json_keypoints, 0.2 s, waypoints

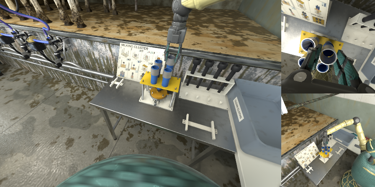R 716 -112 334, 0 -1 -100, -26 -97 1, 47. Camera 131 7 623, 70 7 -71, 10 -100 0
{"arm": {"points": [715.7, -110.8, 454.1, 724.4, -79.4, 333.9, 707.2, -144.1, 334.3]}}

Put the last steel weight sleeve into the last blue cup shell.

{"arm": {"points": [715.8, -110.9, 444.9, 723.6, -83.5, 324.8, 708.4, -140.1, 325.1]}}
